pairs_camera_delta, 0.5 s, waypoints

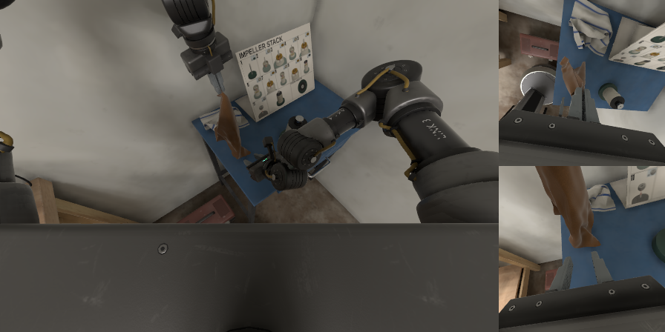R 9 -24 619, -45 -24 86, 81 -52 28, 36. L -89 -231 496, 14 38 91, 80 -59 12, 3. Base. Head 0 62. Camera 1441, 0 -47 -88

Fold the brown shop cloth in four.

R: position x=+0 y=+0 z=+0 | L: position x=+0 y=+0 z=+0 grip=+1 | base forward=+0 left=+0 turn_left=+0.0
